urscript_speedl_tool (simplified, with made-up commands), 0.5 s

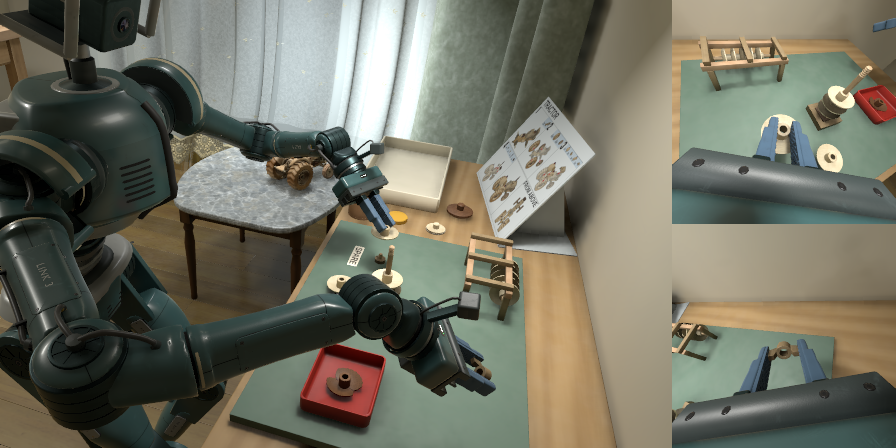R 229 515 496, 78 61 14, 11 9 -99, 37. L 142 550 930, 56 58 -59, -72 -1 -69, 17. Base. Camera 1527, 4 51 86, 100 -7 0

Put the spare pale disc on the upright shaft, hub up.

right: speedl(in_tool([0.000, 0.000, 0.000, 0.00, 0.00, 0.00]), a=5)
right: rq_move(192)
left: speedl(in_tool([0.190, 0.123, 0.007, -0.24, 0.00, 0.17]), a=5)
left: rq_move(255)
set_base([0.000, 0.000, 0.000])
